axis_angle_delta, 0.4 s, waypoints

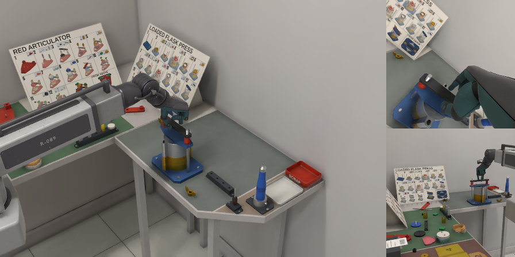R 713 61 1027, 3 0 -100, 100 6 3, 13, tips 15 25 122, 15 71 123, 6 35 84, -9 31 73, -18 31 64. Base. Camera -47 -1183 2029, 46 68 -57, 83 -56 -1

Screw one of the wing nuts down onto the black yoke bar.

position: 0.7 2.0 4.0; rotation: -0.03 -0.05 1.00 1.0; gripper: 1.4; thumb: 0.0 0.0 0.0; index: 0.0 0.0 0.0; middle: 0.0 0.1 0.2; ring: 0.0 0.1 0.4; little: 0.0 0.2 0.4
base: 0.0 0.0 0.0
